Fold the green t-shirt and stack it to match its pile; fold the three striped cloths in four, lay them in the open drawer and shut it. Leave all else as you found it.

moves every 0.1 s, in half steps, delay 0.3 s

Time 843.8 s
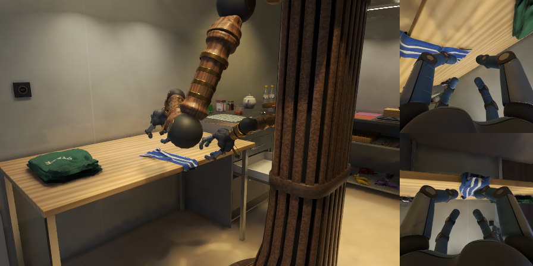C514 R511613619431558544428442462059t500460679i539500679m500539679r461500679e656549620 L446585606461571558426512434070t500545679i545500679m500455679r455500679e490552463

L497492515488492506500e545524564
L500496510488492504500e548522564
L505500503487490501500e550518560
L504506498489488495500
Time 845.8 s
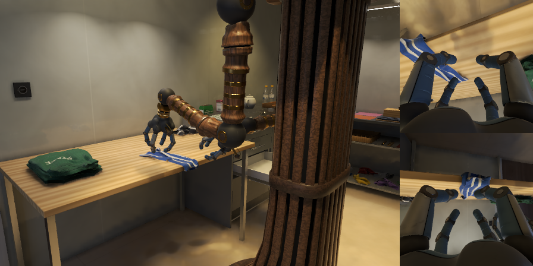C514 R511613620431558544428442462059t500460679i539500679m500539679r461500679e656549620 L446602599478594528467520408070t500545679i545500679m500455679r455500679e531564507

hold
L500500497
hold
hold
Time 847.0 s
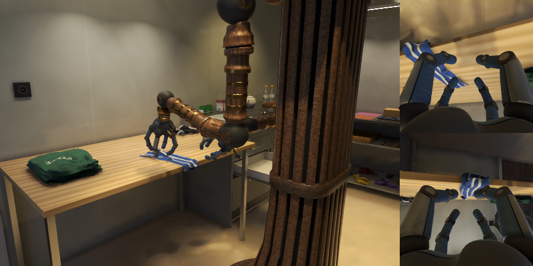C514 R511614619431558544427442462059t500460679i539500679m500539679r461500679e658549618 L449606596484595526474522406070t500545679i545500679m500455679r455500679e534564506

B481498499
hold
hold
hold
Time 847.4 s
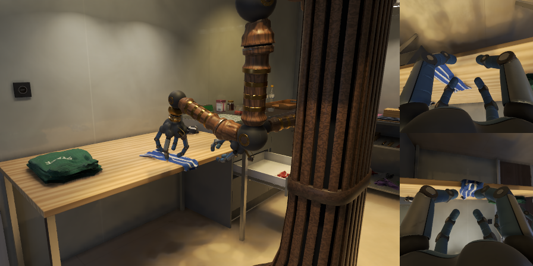C514 R526613608431557544428442462059t500460679i539500679m500539679r461500679e671549607 L463605585484595527473522406070t500545679i545500679m500455679r455500679e548564496

hold
hold
hold
hold
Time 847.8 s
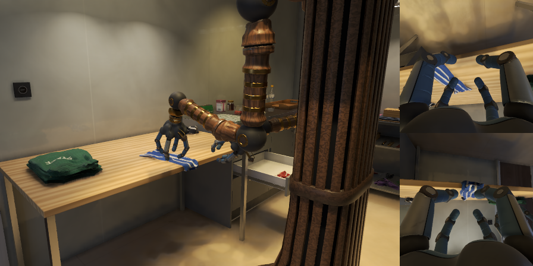C514 R526614608432558544427442463059t500460679i539500679m500539679r461500679e671550606 L463606585485595526473521406070t500545679i545500679m500455679r455500679e547564495

hold
hold
R500500500i501500500m500501500r499500500 L500500500502500501500
R503498507500496500500t500499500 L513504499508500503500t500501500i501500500m500499500r499500500
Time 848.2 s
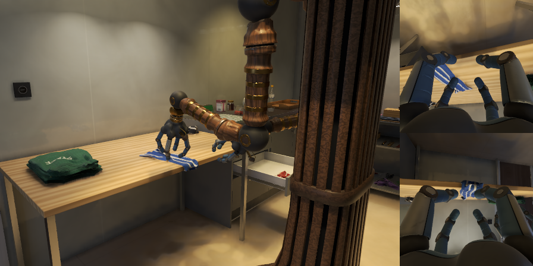C514 R527613607431558544427442463059t500460679i539500679m500539679r461500679e672549606 L465605584484595527473522406070t500545679i545500679m500455679r455500679e548564495

R505498513500492500500 L524512497514498508500
R506500519500490500500i501500500m500501500r499500500 L530518499515498510500e606482524
R505500523500488497500t500499500i501500500m500502500r499500500 L534522500518498513500t500502500i502500500m500498500r498500500e605478511
R503500527500486497500i501500500 L537528497521498515500e615470508
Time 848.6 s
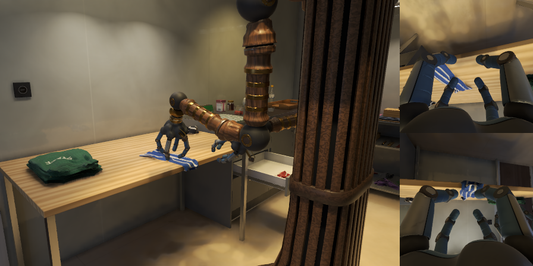C514 R527613608431558543428443462060t500460679i540500679m500540679r460500679e672549607 L465606585484594529473524407070t500545679i545500679m500455679r455500679e553564497

R502498521500490500500m500501500 L528524495516498512500e591470513
L512508496e550478523
L501500496e524484532
R498500496 Le520486534
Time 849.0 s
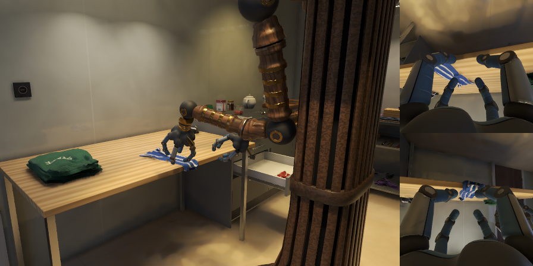C514 R528614613428559537430443456063t500459679i541500679m500541679r459500679e675545614 L472611585475587542471534411074t500547679i546500679m500453679r453500679e578558501

Le519484536
Le519484536
Le518482537
Rt500499500i501500500m500501500r499500500 Le518480537
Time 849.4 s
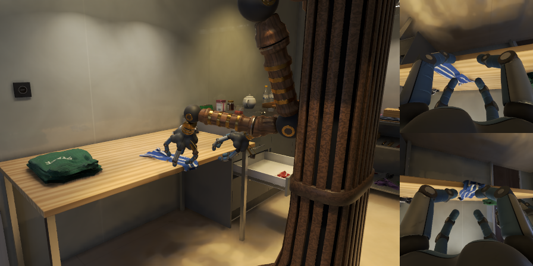C514 R528614614427559536432443455063t500458679i541500679m500542679r459500679e675544615 L473612585473586544471536412075t500547679i547500679m500453679r453500679e586554507

R501500508498494499500 L513508499508498506500t500501500i502500500m500499500r499500500e540472531
R502500521500488497500 L528522498519498511500e567458523
R503498520501490498500 L528520498516498512500i501500500e558460522
R503498510500496500500 Le530470534
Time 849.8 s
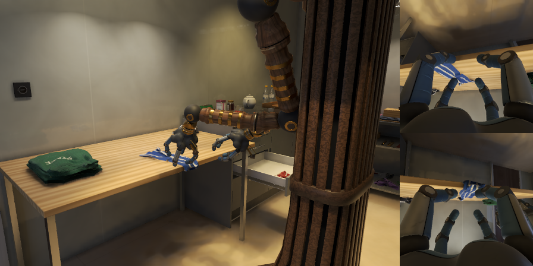C514 R528614615427559536432443455064t500458679i541500679m500542679r459500679e675544615 L474612585473586544471536411075t500547679i547500679m500453679r453500679e589551515

L502502497e512474545
Le506474546
Le505474548
Le502472548
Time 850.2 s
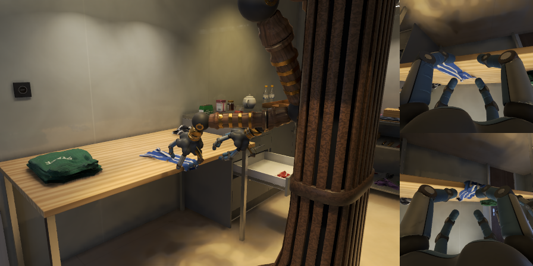C514 R528614618426560531434443451065t500458679i542500679m500542679r458500679e676540621 L478615586467579552469543415076t500548679i549500679m500452679r452500679e600543521

Le502470548
R502500504500496500500t500499500i501500500m500501500r499500500 L511506498508500503500t500502500i501500500m500498500r499500500
R503500520501490498500 L527520500517498510500
R502498521501490498500 L528520495517498510500
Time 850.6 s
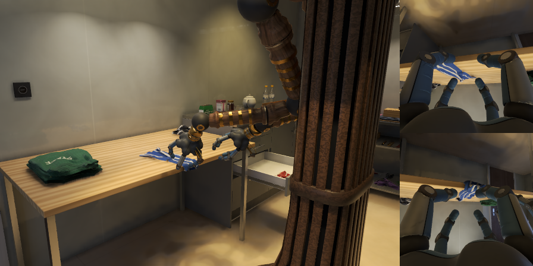C514 R528614618426560531434443451065t500458679i542500679m500542679r458500679e676540621 L478616585467579552469543415077t500548679i549500679m500452679r452500679e601537531

R501498508498494499500 L515510493510498507500e515492493
Le504482530
Le497480539
R500498500t500499500i501500500m500501500r499500500 L502500501t500501500i502500500m500499500r498500500e498480533
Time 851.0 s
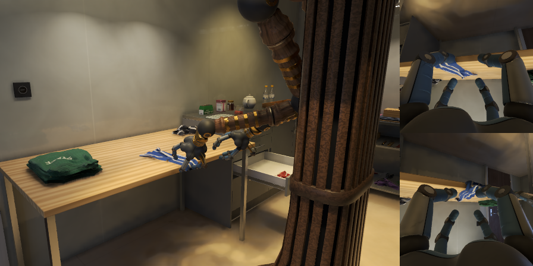C514 R528614622425560527436444447067t500457679i543500679m500543679r457500679e676537626 L482619586463572558468549419080t500550679i549500679m500450679r451500679e606536527

R502498511500494500500e507490507 L519512501511500505500e511486508
R504500522500488500500e508484516 L531524498521498512500e522494483
R503498517e505486513 L523516495e513492495
R502498504500496500500e500494507 L509504494505500503500e499486522
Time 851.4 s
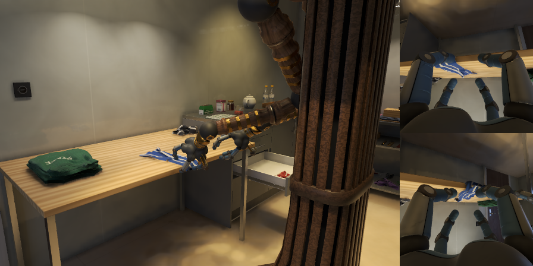C514 R528614622425561526436444447067t500457679i543500679m500543679r457500679e676536627 L482619586461571559467549419081t500550679i550500679m500450679r451500679e606532534

Le492482536
Le489482539
R499498504501498498500i501500500m500501500r499500500 L507506500506500502500t500501500i501500500m500499500r499500500
R503500517501492498500e502486518 L526518501516498509500e514512466
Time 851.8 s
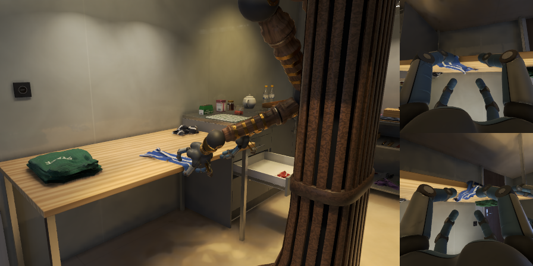C514 R529614625424561521440444444069t500456679i544500679m500544679r456500679e677534630 L487622586457562565465555424082t500551679i551500679m500449679r449500679e608529534

R503498520498490499500e504482518 L530522496517498510500
R504498512500494500500 L516512494510498507500
hold
hold
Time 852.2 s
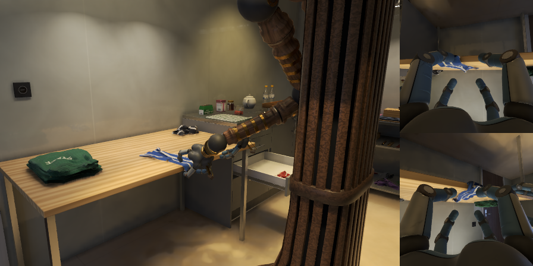C514 R529615628423561519441445442069t500456679i544500679m500545679r456500679e677532631 L489624587455557569463558427083t500552679i552500679m500449679r448500679e609529535

hold
hold
R501498496
R500496493 L501498496
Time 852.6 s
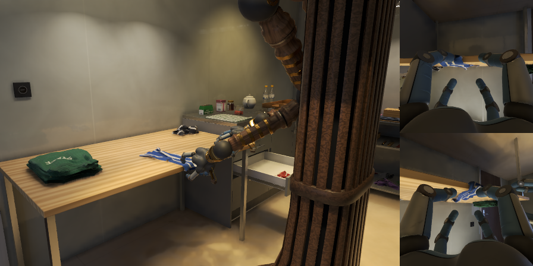C514 R529614629423561517442444440070t500456679i545500679m500545679r455500679e678531633 L491626586453553570462560430084t500552679i552500679m500448679r448500679e610530531

hold
hold
hold
hold
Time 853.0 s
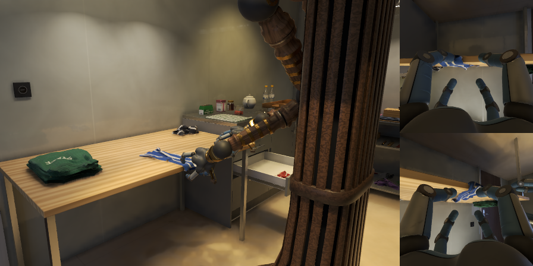C514 R529614629423561517442444440070t500456679i545500679m500545679r455500679e678531632 L491625586453553570462560429084t500552679i552500679m500448679r448500679e610530531

L500500497501500498500
L502502497
L504504498501502498500
L503506500502502497500
L503508500503502495500
L504508501503502495500
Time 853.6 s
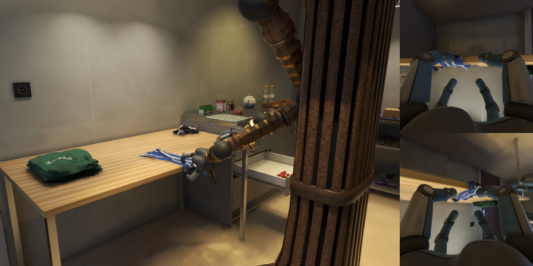C514 R529614629423561517442444440070t500456679i545500679m500545679r455500679e678531632 L491626586453553571462560430084t500552679i552500679m500448679r448500679e610530531

L506510502503502495500e494514488
L506514502505504493500
L509516501506504492500
L509516501506504492500
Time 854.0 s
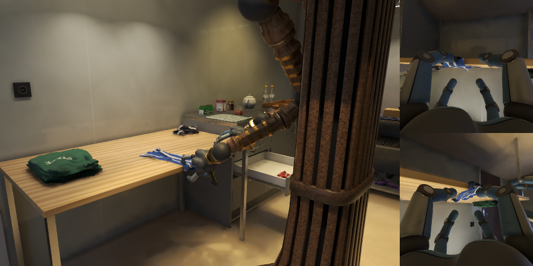C514 R529614629423561517442444440070t500456679i545500679m500545679r455500679e678531632 L492628587456553573463563432084t500552679i552500679m500448679r448500679e609532530

L509518501506506492500e486518482
L509520501507506490500e485522477
L512520501506506487500e483522478
L513522499506508487500
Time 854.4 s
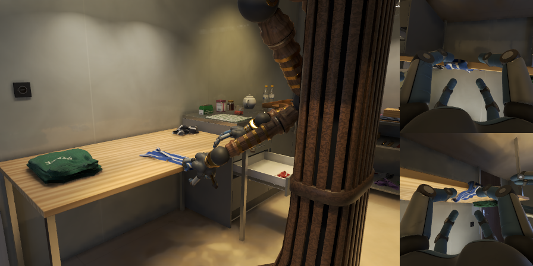C514 R529614629423561517442444440070t500456679i545500679m500545679r455500679e678531633 L494631588461552576465567435084t500552679i552500679m500448679r448500679e607535527

L516522499506508487500
L515522496508510486500
L518522496508510486500e475528470
L517520493509512487500e475528465
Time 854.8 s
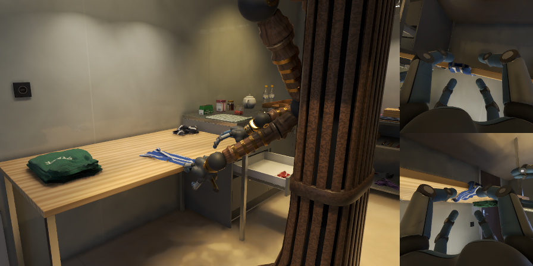C514 R529614629423561517442444440070t500456679i545500679m500545679r455500679e678531632 L497637589470551580468574441084t500552679i552500679m500448679r448500679e603540522

L519520491510512485500e470528469
L517518490509512484500e468526470
L516516487509514484500e466526468
L516514484510516485500e464528467
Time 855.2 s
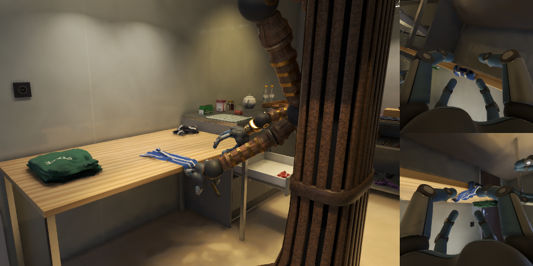C514 R529614629423561517442444440070t500456679i545500679m500545679r455500679e678531632 L501642588482548586472581449084t500552679i552500679m500448679r448500679e598546517

L516512482512516484500e461528465
L515508479510516483500e458526466
L512504476510516483500e457526464
L509502474513516482500e452526464
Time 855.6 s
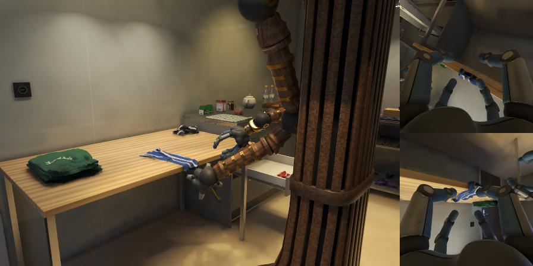C514 R529614629423562517442444440070t500456679i545500679m500545679r455500679e678531632 L506645586497543590478588457084t500552679i552500679m500448679r448500679e591551510

L502498472513516482500e448524466
L498494469511516481500e447522465
L492490467509514480500e442520464
L484484467511514478500e439518464
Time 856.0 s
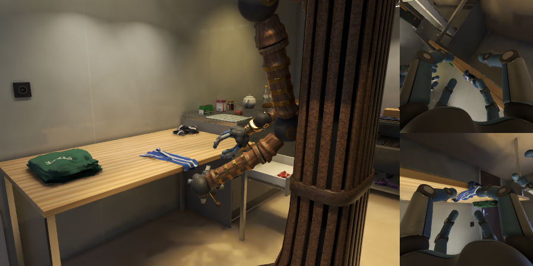C514 R529614629423561517442444440070t500456679i545500679m500545679r455500679e678531632 L509646581513534593486594468084t500552679i552500679m500448679r448500679e582557502

L476480468509512477500e437518465
L470478474506508475500e443516467
L469478485503504475500e451510473
L471480496497500476500e463506479
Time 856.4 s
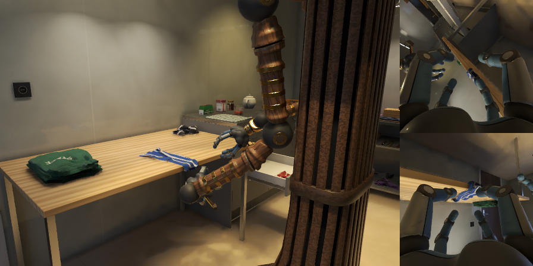C514 R529614629423561517442444440070t500456679i545500679m500545679r455500679e678531632 L507643574527524593498597476084t500552679i552500679m500448679r448500679e570561494

L478486507492498477500e477504481
L485492514489496480500e489502485
L493498520488492479500e499500487
L499502522485490480500e506498487
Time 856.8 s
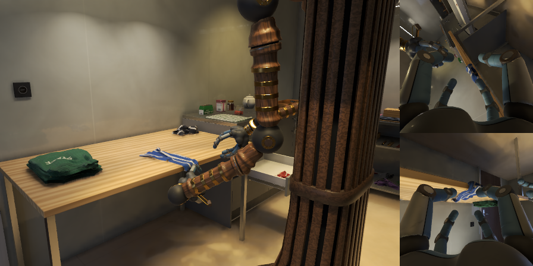C514 R529614629423562517442444440070t500456679i545500679m500545679r455500679e678531632 L500638572533518593517595475084t500552679i552500679m500448679r448500679e560564488

L505506523484488481500e512498486
L510508524482488480500e516498484
L514508522482486480500e520498482
L514506522484486481500e521498481
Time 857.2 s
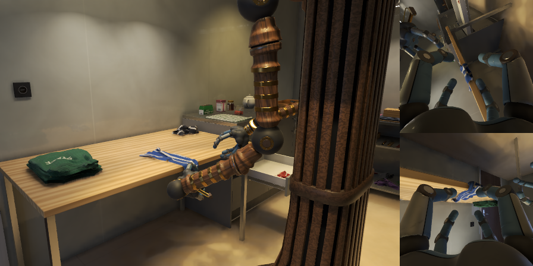C514 R529614629423561517442444440070t500456679i545500679m500545679r455500679e678531632 L499638577531523592533588467084t500552679i552500679m500448679r448500679e559564485

L513506519484484481500e518498478
L514506518484484481500e517496476
L514504515486484482500e515496476
L512502514488482482500e516496474
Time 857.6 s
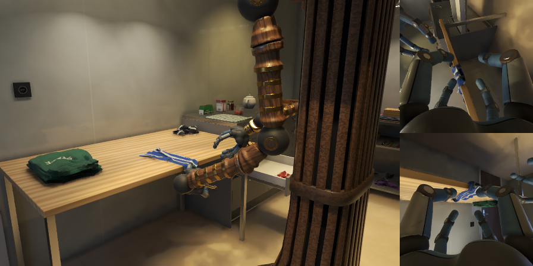C514 R529614629423561517442444440070t500456679i545500679m500545679r455500679e678531632 L501640582526530592548578460084t500552679i552500679m500448679r448500679e563563481

L512500511488482482500e512496472
L510498510488482482500e511496471
L509496509490482483500e509494470
L508496506492480484500e506494467
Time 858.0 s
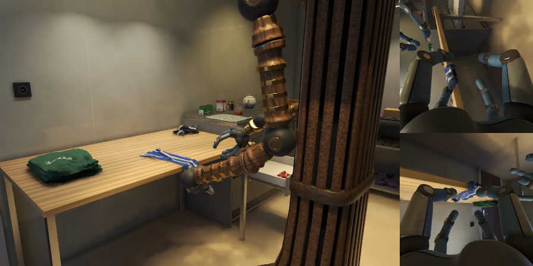C514 R529614629423561517442444440070t500456679i545500679m500545679r455500679e678531632 L504642586520537591564565459084t500552679i552500679m500448679r448500679e566562475

L504496505492480487500e503494468
L500500503493480490500e500496468
L494502501492478494500e498496469
L486508500490478500500e495496469
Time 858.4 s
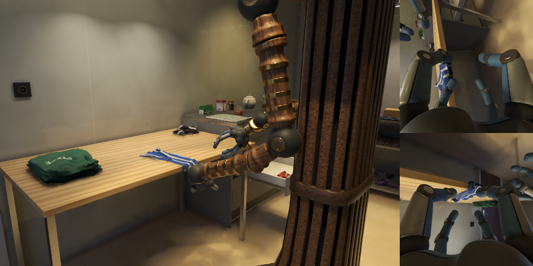C514 R529614629423561517442444440070t500456679i545500679m500545679r455500679e678531632 L506642589511543589579551465084t500552679i552500679m500448679r448500679e568561469

L475512497490478507500e490496473
L466516496491478516500e489498477
L460514494490480525500e488498482
L457508494492482531500e486498485
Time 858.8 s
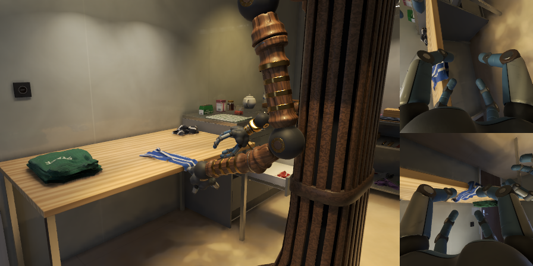C514 R529614629423561517442444440070t500456679i545500679m500545679r455500679e678531632 L503643590498550587585546475084t500552679i552500679m500448679r448500679e568560461

L455498498495484535500e486500488
L457490499495488538500e487502494
L460480501499490539500e488500496
L466470503503492541500
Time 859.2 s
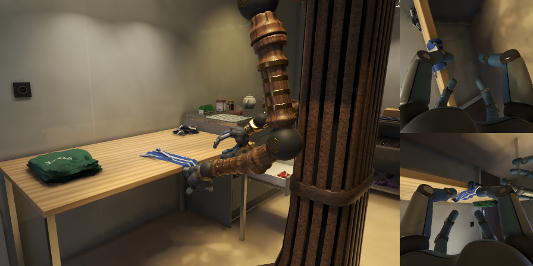C514 R529614629423561517442444440070t500456679i545500679m500545679r455500679e678531632 L494646589478552582579559483084t500552679i552500679m500448679r448500679e565560457

L473462508505494541500
L482454512508496540500e488502499
L491448513511498540500
L500442514512500538500
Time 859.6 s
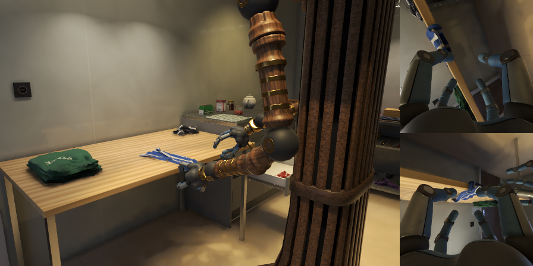C514 R529614629423561517442444440070t500456679i545500679m500545679r455500679e678531632 L484640590455542579556582489084t500552679i552500679m500448679r448500679e562560455

L508440516512502538500
L518442516515504538500e490502503
L527446514515506538500
L534452512513506536500
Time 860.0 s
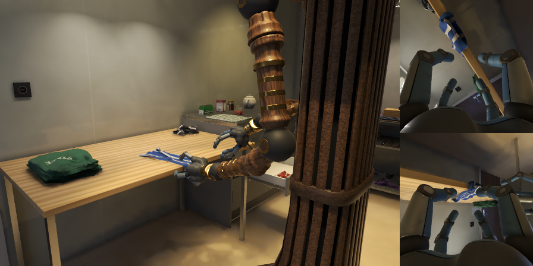C514 R529614629423561517442444440070t500456679i545500679m500545679r455500679e678531632 L482627593445520581529596496084t500552679i552500679m500448679r448500679e559560455

L537462509511504537500
L541478505505502538500
L542498500498500538500e508504523
L532516496493496534500e512506528
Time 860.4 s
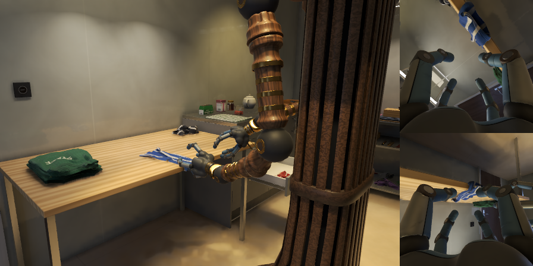C514 R529614629423561517442444440070t500456679i545500679m500545679r455500679e678531632 L488615597446497584501600505084t500552679i552500679m500448679r448500679e557561455

L520528492490492527500
L512532494487492522500
L507532493486492520500
L506532492486490517500
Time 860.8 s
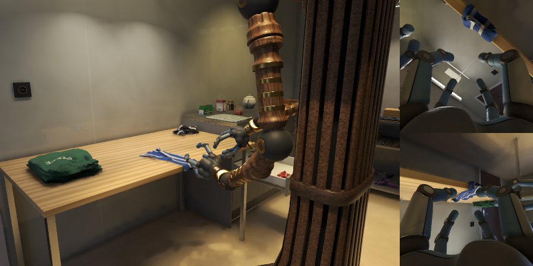C514 R529614629423561517442444440070t500456679i545500679m500545679r455500679e678531632 L496616597448485584474596501084t500552679i552500679m500448679r448500679e558561460

L504530491487490515500
L501526491488492514500
L500524493486494512500e509502519
L502526494486494512500
